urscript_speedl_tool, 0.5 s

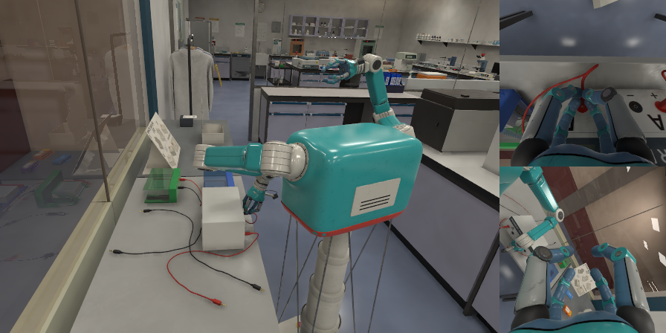R 329 162 1326, -93 21 -31, -36 -32 88, 39, tips 0 -27 123, 26 0 123, 0 26 123, -26 0 123. L 31 755 1186, -32 94 -6, 77 23 -60, 7, tips 0 7 121, 9 0 121, 0 -14 123, -13 0 123. Base. Camera 813, 2 41 91, 100 -5 0

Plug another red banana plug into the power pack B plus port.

speedl(in_tool([0.000, 0.000, 0.000, 0.00, 0.00, 0.00]), a=5) # right
rq_move(174) # right
set_thumb([0.000, 0.000, 0.000]) # right
set_index([0.000, 0.000, 0.000]) # right
set_middle([0.000, 0.000, 0.000]) # right
set_ring([0.000, 0.000, 0.000]) # right
speedl(in_tool([-0.017, -0.017, 0.007, 0.00, 0.00, 0.00]), a=5) # left
rq_move(255) # left
set_thumb([0.000, -0.006, -0.004]) # left
set_index([-0.007, 0.000, -0.009]) # left
set_middle([0.000, 0.008, -0.009]) # left
set_ring([0.007, 0.000, -0.009]) # left
set_base([0.000, 0.000, 0.000])
